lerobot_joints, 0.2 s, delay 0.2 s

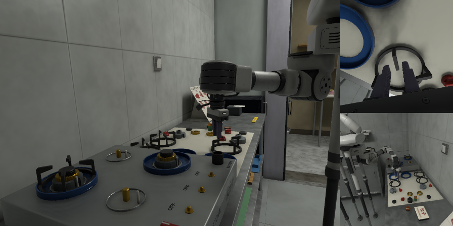R joints -53 97 93 135 88 83 -126, 575 -83 91, 1 0 -100, 71 -71 0, 23. Torso joints 683. Base. Camera 334 866 372, 44 -88 -18, -90 -44 -5
{"j1.pos": -52.9, "j2.pos": 97.0, "j3.pos": 92.8, "j4.pos": 134.7, "j5.pos": 87.6, "j6.pos": 83.3, "j7.pos": -126.4, "grip.pos": 21, "t1.pos": 683.4, "forward.pos": 0.0, "left.pos": 0.0, "turn_left.pos": 0.0}

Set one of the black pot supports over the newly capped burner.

{"j1.pos": -52.4, "j2.pos": 95.1, "j3.pos": 97.3, "j4.pos": 134.2, "j5.pos": 91.6, "j6.pos": 81.4, "j7.pos": -126.6, "grip.pos": 0, "t1.pos": 683.4, "forward.pos": 0.0, "left.pos": -0.1, "turn_left.pos": 0.0}
